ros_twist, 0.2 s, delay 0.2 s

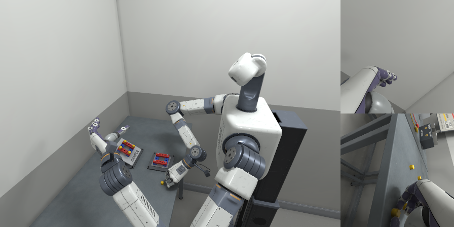R 349 40 1, 49 -21 -85, 43 90 3, 6, tips 18 30 107, 18 59 108, 7 44 74, -10 40 66, -21 39 59. L 543 188 426, 3 -99 13, -99 -5 -14, 96, tips 15 12 123, 21 -106 124, 4 -106 125, -13 -107 122, -28 -104 102. Camera 204 693 784, 19 -86 -48, -97 -22 0

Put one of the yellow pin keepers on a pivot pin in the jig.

right_twist: {linear: {x: 0.000, y: 0.001, z: 0.033}, angular: {x: 0.00, y: 0.00, z: 0.00}}
right_gripper: {position: 0.000}
right_thumb: {thumb_x: 0.000, thumb_y: 0.007, thumb_z: -0.002}
right_index: {index_x: 0.000, index_y: -0.005, index_z: -0.002}
right_middle: {middle_x: 0.000, middle_y: 0.000, middle_z: -0.007}
right_ring: {ring_x: 0.000, ring_y: 0.000, ring_z: -0.008}
right_little: {little_x: 0.002, little_y: 0.003, little_z: -0.007}
left_twist: {linear: {x: 0.000, y: 0.000, z: 0.000}, angular: {x: 0.00, y: 0.00, z: 0.00}}
left_gripper: {position: 0.096}
left_thumb: {thumb_x: 0.000, thumb_y: 0.000, thumb_z: 0.000}
left_index: {index_x: 0.000, index_y: 0.000, index_z: 0.000}
left_middle: {middle_x: 0.000, middle_y: 0.000, middle_z: 0.000}
left_ring: {ring_x: 0.000, ring_y: 0.000, ring_z: 0.000}
left_little: {little_x: 0.000, little_y: 0.000, little_z: 0.000}
